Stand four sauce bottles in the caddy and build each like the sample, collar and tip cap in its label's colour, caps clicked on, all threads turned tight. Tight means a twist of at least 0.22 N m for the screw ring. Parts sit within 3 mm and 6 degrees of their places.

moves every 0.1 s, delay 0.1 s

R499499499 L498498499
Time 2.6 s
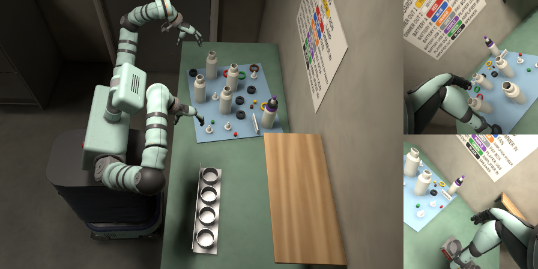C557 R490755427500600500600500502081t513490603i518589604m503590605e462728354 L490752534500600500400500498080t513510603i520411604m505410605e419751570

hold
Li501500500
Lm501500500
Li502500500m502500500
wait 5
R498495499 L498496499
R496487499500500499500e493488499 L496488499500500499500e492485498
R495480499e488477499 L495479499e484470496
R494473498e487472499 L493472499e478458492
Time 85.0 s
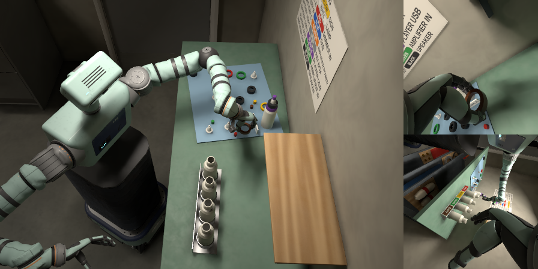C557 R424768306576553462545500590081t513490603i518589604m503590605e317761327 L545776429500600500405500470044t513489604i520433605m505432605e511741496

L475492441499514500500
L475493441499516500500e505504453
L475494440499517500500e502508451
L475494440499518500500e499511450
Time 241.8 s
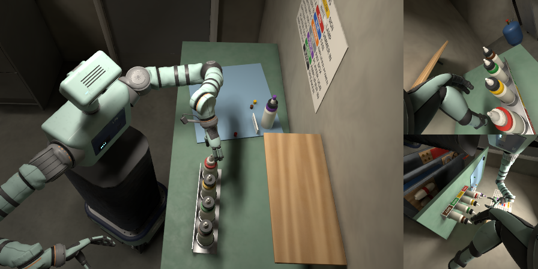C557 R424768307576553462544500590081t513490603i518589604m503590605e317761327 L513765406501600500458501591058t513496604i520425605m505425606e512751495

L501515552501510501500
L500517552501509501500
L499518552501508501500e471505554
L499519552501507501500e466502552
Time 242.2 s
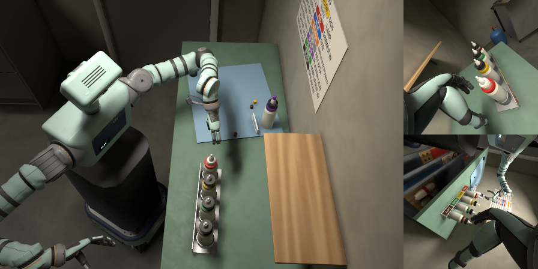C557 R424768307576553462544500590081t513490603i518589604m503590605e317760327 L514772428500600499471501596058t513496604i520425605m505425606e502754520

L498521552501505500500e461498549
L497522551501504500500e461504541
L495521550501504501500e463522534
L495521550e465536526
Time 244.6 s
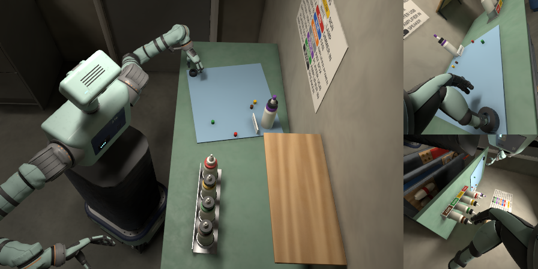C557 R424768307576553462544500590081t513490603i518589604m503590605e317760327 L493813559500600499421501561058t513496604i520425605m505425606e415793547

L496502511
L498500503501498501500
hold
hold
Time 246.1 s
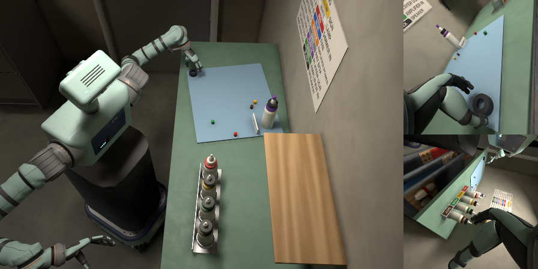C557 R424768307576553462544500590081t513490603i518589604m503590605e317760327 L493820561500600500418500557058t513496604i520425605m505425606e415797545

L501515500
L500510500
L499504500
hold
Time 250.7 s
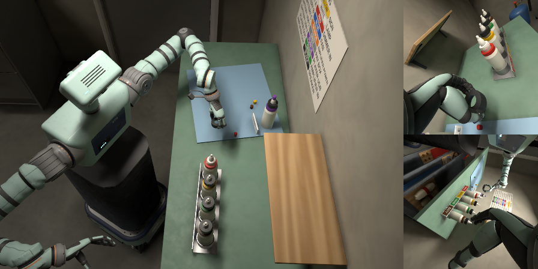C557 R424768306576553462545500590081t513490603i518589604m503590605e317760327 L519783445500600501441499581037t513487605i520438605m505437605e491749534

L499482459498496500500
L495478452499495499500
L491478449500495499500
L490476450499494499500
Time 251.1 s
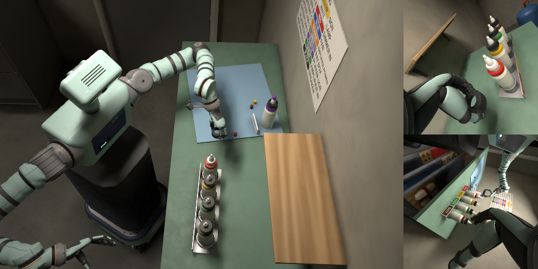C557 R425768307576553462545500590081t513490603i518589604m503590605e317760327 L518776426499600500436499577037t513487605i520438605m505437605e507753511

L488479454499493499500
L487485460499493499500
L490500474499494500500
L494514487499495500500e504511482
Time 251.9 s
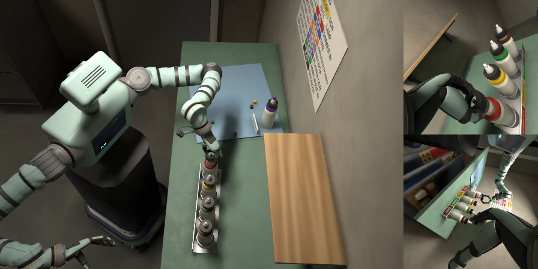C557 R424768307576553462544500590081t513490603i518589604m503590605e317760327 L512777404500600500424500565037t513487604i520438605m505437605e513753489

L499499502
hold
hold
hold
hold
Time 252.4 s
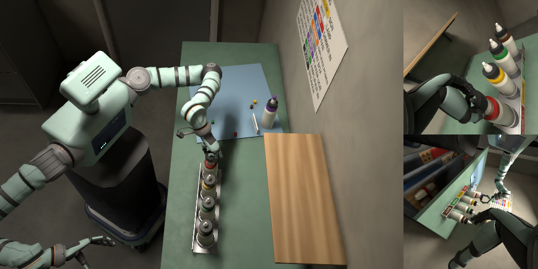C557 R424768306576553462544500590081t513490603i518589604m503590605e317760327 L512778404500600500425500566037t513487604i520438605m505437605e513753489

L500498502
hold
L499499502500499500500
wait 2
L500499501
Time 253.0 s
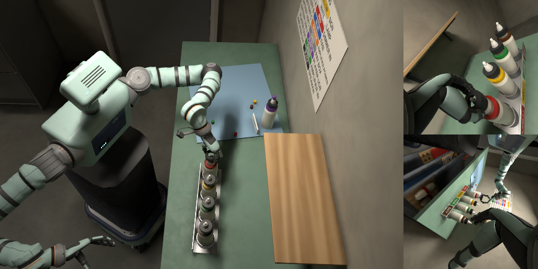C557 R424768306576553462544500590081t513490603i518589604m503590605e317760327 L512778404500600500424500565037t513487604i520438605m505437605e513753489

hold
L500501501
L500503501
L500504501
L499504501
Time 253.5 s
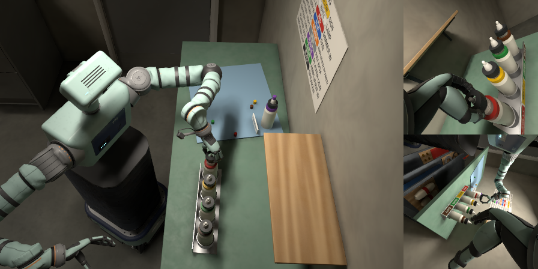C557 R424768306576553462544500590081t513490603i518589604m503590605e317760327 L512779404500600500424500565037t513487604i520438605m505437605e513754489

L499504501
L500504501
L500504501
L499504502
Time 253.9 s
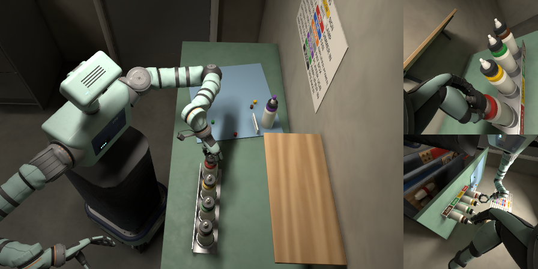C557 R424768306576553462544500590081t513490603i518589604m503590605e317760327 L512782404500600500424500565037t513487604i520438605m505437605e513756490

L499505502
L500504501
L500502501
L499501501
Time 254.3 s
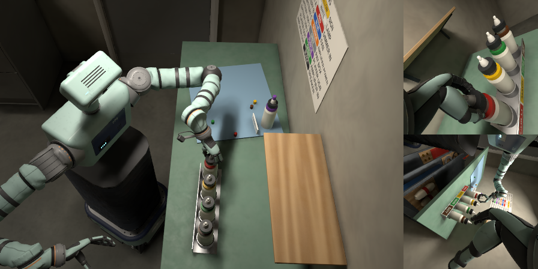C557 R424768306576553462544500590081t513490603i518589604m503590605e317760327 L512784404500600500424500565037t513487604i520438605m505437605e513757490

L499501501
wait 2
Lt502487498i499506499m500506499
Lt500498500i500501500m500501500
Lt500501500i500499500m500499500
Lt500501500i500499500m500499500
Lt500501500i500498500m500498500
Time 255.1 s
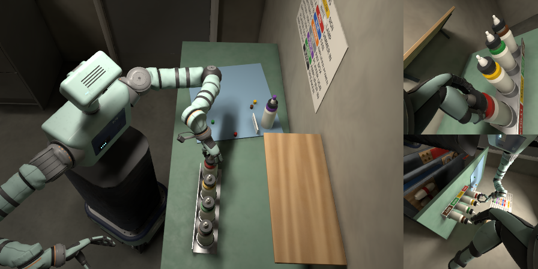C557 R424768306576553462544500590081t513490603i518589604m503590605e317760327 L512784404500600500424500565042t513489605i520435605m505434606e513757490

Lt500502500i500497500m500497500
Lt500507500i500492500m500492500
Lt500508500i500491500m500491500
Lt500505500
hold
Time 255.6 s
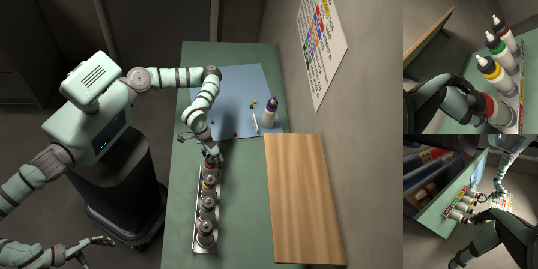C557 R424768306576553462544500590081t513490603i518589604m503590605e317760327 L512785404500600500424500565057t513496605i520427605m505426606e513757490

hold
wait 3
L500494502
L500483502
L500474503500502500500
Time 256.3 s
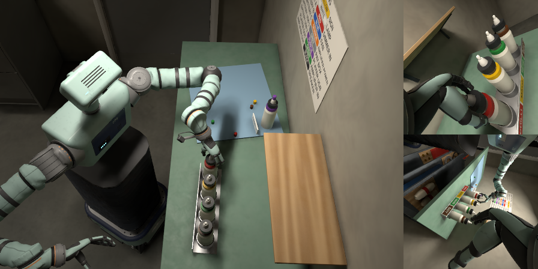C557 R424768306576553462544500590081t513490603i518589604m503590605e317760327 L512783404500600500424500565058t513496605i520426605m505425606e513755490

L503469506500506500500
L509469513500509500500
L517475527500510500500e494499527
L523484539500511500500
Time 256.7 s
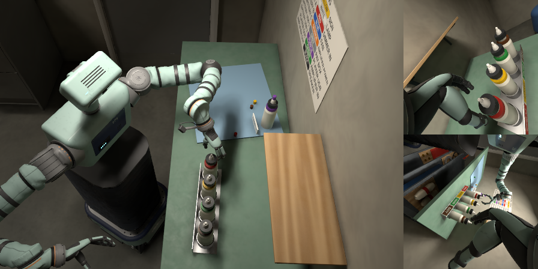C557 R424768306576553462544500590081t513490603i518589604m503590605e317760327 L515770408500600500431500572058t513496605i520426605m505425606e512751497

L526495545500511500500
L525503547500509500500
L523510547500508499500
L522516546500507499500e477510538
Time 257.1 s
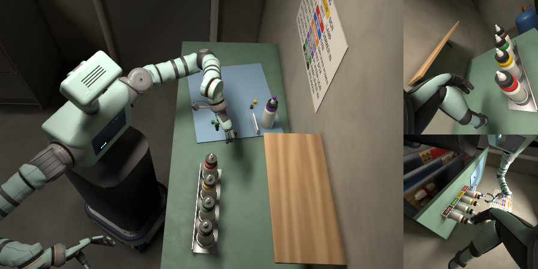C557 R424768307576553462544500590081t513490603i518589604m503590605e317760327 L526769427500600499443500582058t513496605i520426605m505425606e504753518

L521519545501505500500
L520522545501503500500
L520524544501502500500
L520525543e481512520
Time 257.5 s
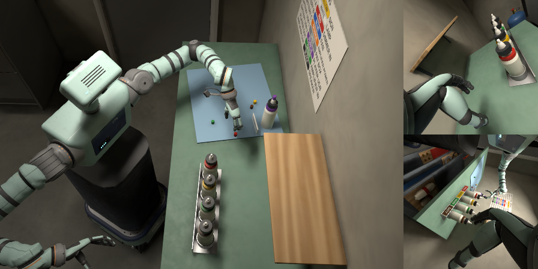C557 R424768307576553462544500590081t513490603i518589604m503590605e317760327 L537780449500600499449501586058t513496605i520426605m505425606e493756532

L520526543501499500500e483517516
L520526543501498500500e484520513
L520526542501496500500
L520527542501495500500
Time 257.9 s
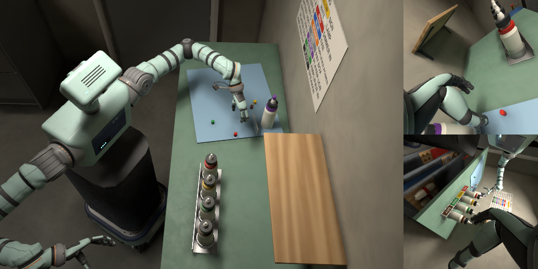C557 R424768307576553462544500590081t513490603i518589604m503590605e317760327 L546790466500600499448501585058t513496605i520426605m505425606e485764538

L520527541501494500500
L521526541501492500500
L522525541501490500500
L522525540501489500500
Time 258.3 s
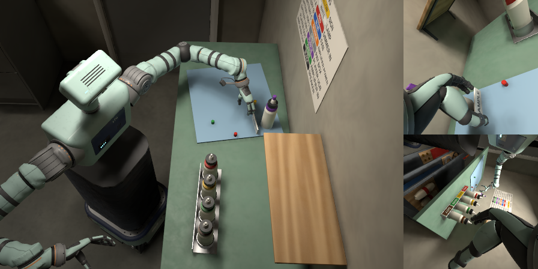C557 R424768307576553462544500590081t513490603i518589604m503590605e317760327 L557803486500600499438501578058t513496605i520426605m505425606e481771540

L523523538501488500500
L520520533501489500500
L515516523501491500500
L509510513501494500500
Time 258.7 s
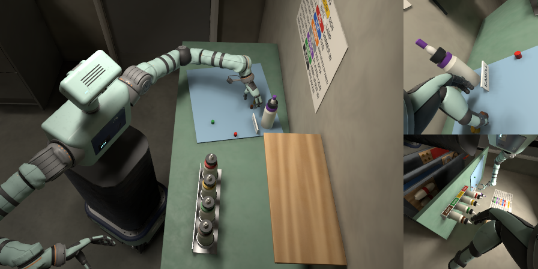C557 R425768307576553462544500590081t513490603i518589604m503590605e317760327 L566813501500600499426500567058t513496605i520426605m505425606e481775539

L503504505
hold
L499499499
hold
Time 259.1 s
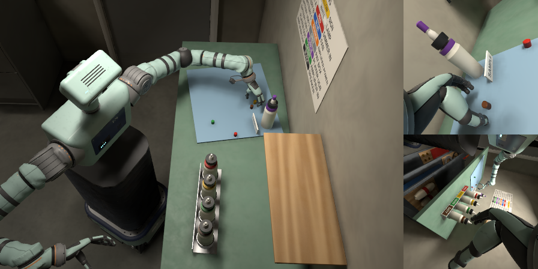C557 R425768307576553462544500590081t513490603i518589604m503590605e317760327 L567814502500600500425500566058t513496605i520426605m505425606e482776539

hold
hold
L498498499
hold
L499498499
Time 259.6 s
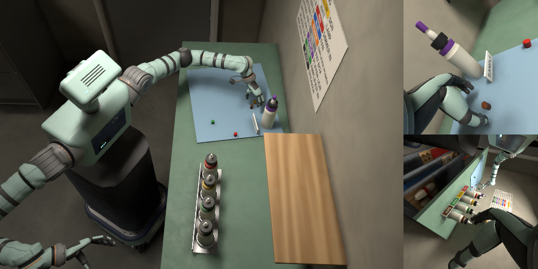C557 R425768307576553462544500590081t513490603i518589604m503590605e317760327 L567814502500600500425500566058t513496605i520426605m505425606e482776539

hold
hold
L499505501t500499500i500501500m500502500
L498512502t500493500i500507500m500507500
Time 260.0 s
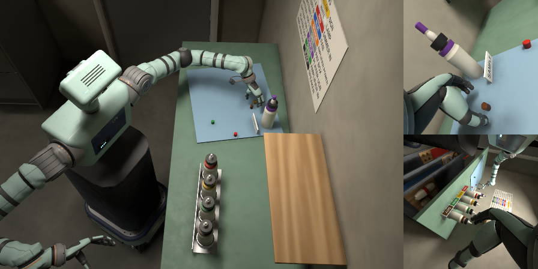C557 R424768307576553462544500590081t513490603i518589604m503590605e317760327 L567815501500600500425500566058t513496605i520426605m505425606e482777538

L498516501t500488500i500512500m500512500
L499518500t500489500i500511500m500511500
L500515500500500499500t500498500i499501500m500502499
L499510500t500491498i499504499m500505498
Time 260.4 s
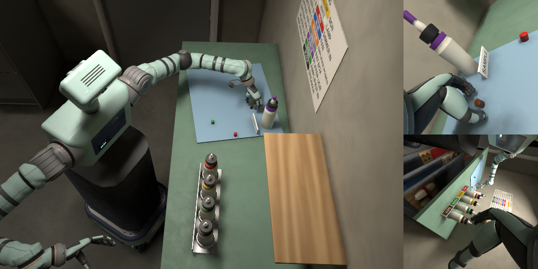C557 R424768307576553462544500590081t513490603i518589604m503590605e317760327 L567822502500600500425500566036t513486605i520437606m505437606e481781537

Lt500497500i500502500m500502500
L499500501t500496500i500504500m500503500
Lt501490498i500507499m500507499
Lt500501500i500501500m501500500
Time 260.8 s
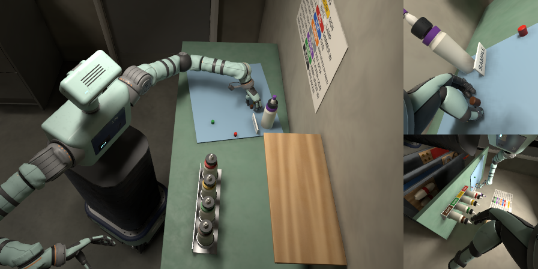C557 R424768307576553462544500590081t513490603i518589604m503590605e317760327 L567824502500600500425500566029t513481604i520439605m505439605e481782537

L499498500t499500500i500502500m500501500
Lt499499501i500503501m500503501
hold
Li500505500m500505500
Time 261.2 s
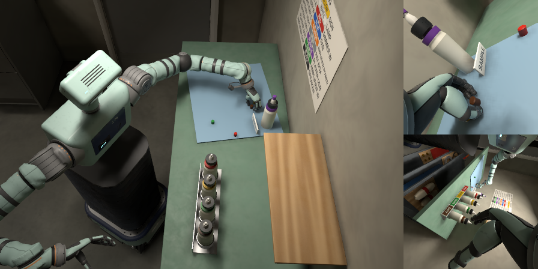C557 R425768307576553462544500590081t513490603i518589604m503590605e317760327 L567824502500600500425500566021t513477604i520444606m505444605e481782537

Lt500496500i500506500m500505500
Lt500496500i500506500m500505500
Lt500496500i500506500m500505500
Lt500496500i500506500m500505500
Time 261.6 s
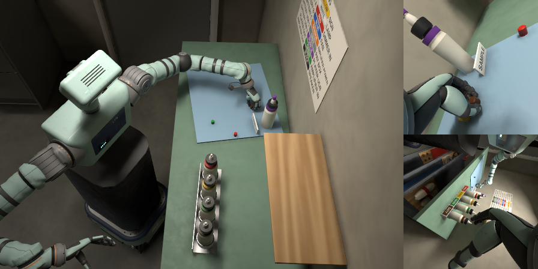C557 R425768307576553462544500590081t513490603i518589604m503590605e317760327 L567824502500600500425500566011t513474605i520450606m505449605e481782537

Lt500501500i500502500m500505500
Lt500497499i499503499m500501499
Lt501490497i499505498m500503498
Lt502484495i499506497m500504497
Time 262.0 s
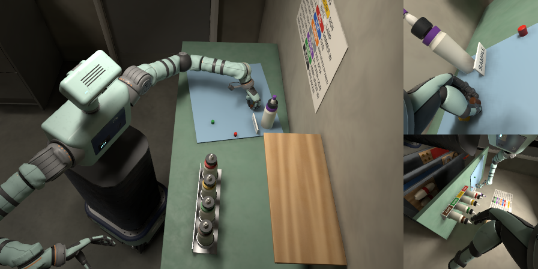C557 R425768307576553462544500590081t513490603i518589604m503590605e317760327 L567824502500600500425500566008t513473604i520453606m505451605e481782537

hold
Li498507497m500506497
L499496500t501487496i498508497e500503499
L498487499m499507497
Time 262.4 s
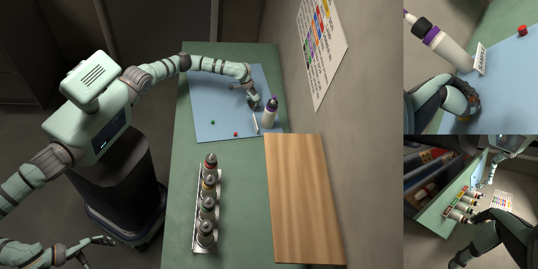C557 R424768307576553462544500590081t513490603i518589604m503590605e317760327 L567824502500600500425500566007t513472604i520452605m506451605e481782537

L497477496
L491468487500499501500
L484462477
L481462469t502486495
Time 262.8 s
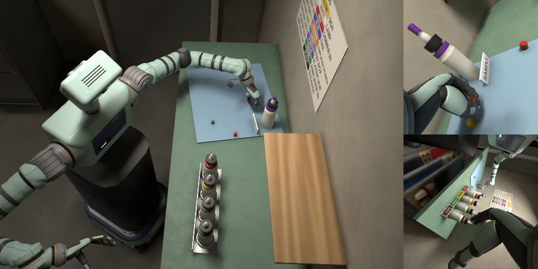C557 R425768307576553462544500590081t513490603i518589604m503590605e317760327 L564811496500600500424500565007t512472604i520453605m505452605e480775540

L480465464
L481468461
L482471459
L482472458499501500500
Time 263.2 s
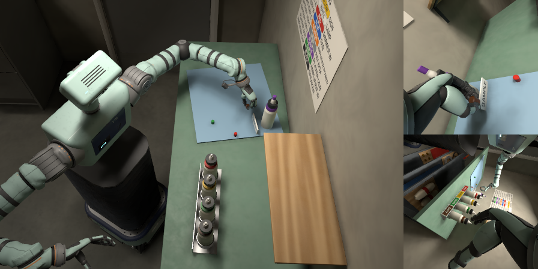C557 R424768307576553462545500590081t513490603i518589604m503590605e317760327 L555798479500600501424499565007t513471604i520453605m505451605e483764541

L482473457e514482490
L482474455e518485485
L483476454e520489483
L484478454499501500500e523495478
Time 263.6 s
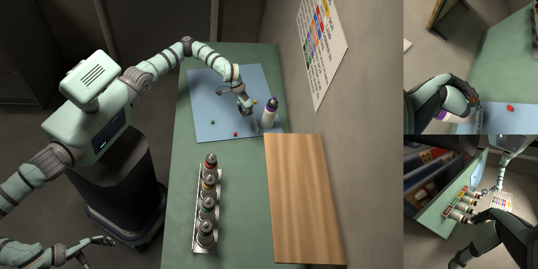C557 R424768307576553462545500590081t513490603i518589604m503590605e317760327 L548787459500600501424500565007t513471604i520453605m505451605e490757535

L485479453e526501472
L485479452499501500500e527504467
L485482452
L485483452499501500500
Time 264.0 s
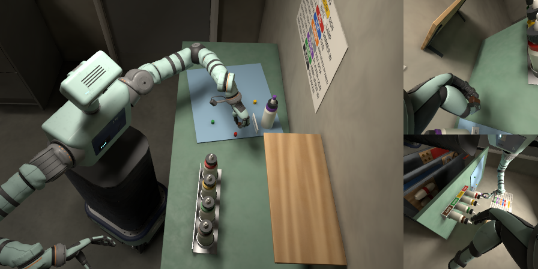C557 R425768307576553462545500590081t513490603i518589604m503590605e317760327 L541779438500600501425499566007t513471604i520453605m505451605e502757521

L485484452499502500500
L485485451
L485486451499501500500
L485487452499502500500
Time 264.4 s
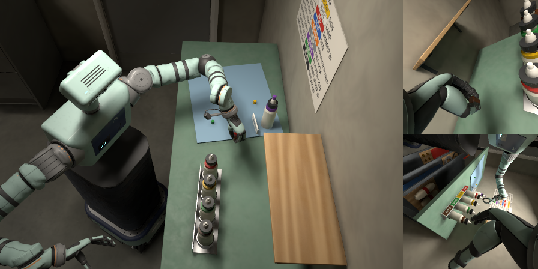C557 R424768307576553462545500590081t513490603i518589604m503590605e317760327 L535773416500600501426499568007t513471604i520453605m505451605e511756501

L485489452e511499451
L485490452499501500500e508499450
L485491451499502499500e504497450
L485492451499502499500e500496451
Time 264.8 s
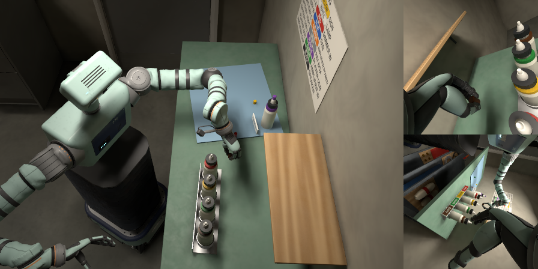C557 R424768306576553462545500590081t513490603i518589604m503590605e317760327 L528769394500600501428499569007t513471604i520453605m505451605e514754479

L484492452499502500500e496495451
L484494452499502500500
L483495452499502500500
L483496452499502500500
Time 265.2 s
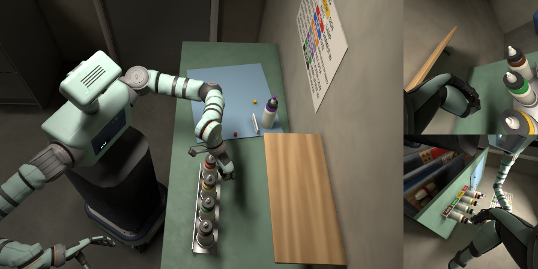C557 R424768306576553462545500590081t513490603i518589604m503590605e317760328 L521767371499600501430499571007t513471604i520453605m505451605e511751457

L483497452498502499500
L482499453498502499500
L481500454499503500500
L481502456499503500500
